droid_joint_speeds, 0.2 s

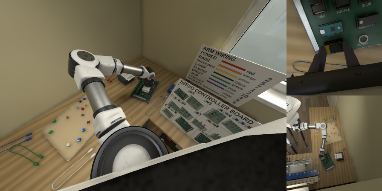R joints -24 105 120 107 83 57 -127, 678 -174 50, 0 0 -100, 77 -64 0, 37. Torso joints 688. Base. Head -15 55. Camera 240 -19 689, 55 -15 -82, -26 -97 0

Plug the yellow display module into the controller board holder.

[0.01, -0.04, 0.03, -0.03, 0.03, -0.02, 0.00, 0.99, 0.000, 0.000, 0.000, 0.00, 0.00, 0.00]
